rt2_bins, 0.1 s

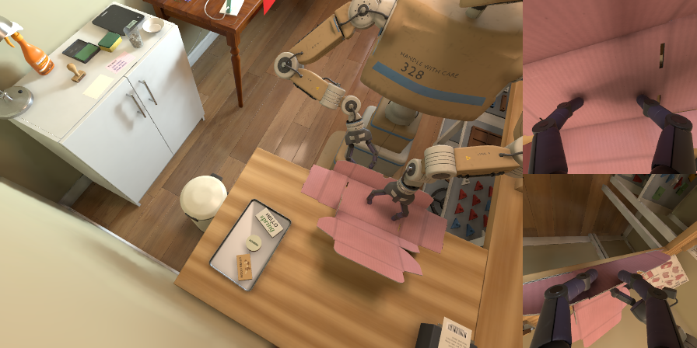R 336 -57 807, 49 61 -62, -37 79 48, 29, tips 0 -26 147, 0 20 147. L 457 58 778, 23 -5 -97, 19 98 0, 79, tips 0 48 146, 0 -47 145. Base. Camera 928 -179 1723, -38 -20 -90, -46 89 -1

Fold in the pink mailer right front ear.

0 127 116 131 135 146 116 192 128 128 128 128 129 128 128 128 128 128 128 128 99 128 128 128 128 128 128 128 128 128
